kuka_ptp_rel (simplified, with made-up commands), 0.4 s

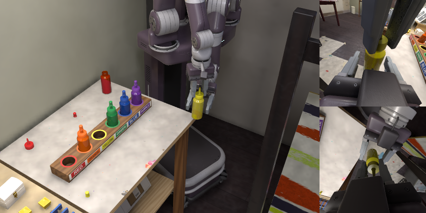R joints 11 0 35 116 -1 28 -164, 339 -246 162, 1 -1 -100, 45 89 0, 32. L joints -57 53 27 102 -1 -78 0, 347 -253 96, 52 -82 -26, -84 -54 0, 68. Torso joints 717. Base. Camera 1146 -1083 997, -61 49 -62, 63 78 0

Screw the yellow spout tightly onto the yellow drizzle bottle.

R: PTP_REL {A1 -0.10, A2 0.28, A3 0.06, A4 -0.21, A5 0.11, A6 -0.05, A7 -0.49}
R: GRIP(0.3)
L: PTP_REL {A1 -0.01, A2 -0.06, A3 0.00, A4 0.07, A5 0.01, A6 0.08, A7 0.02}
L: GRIP(36.6)
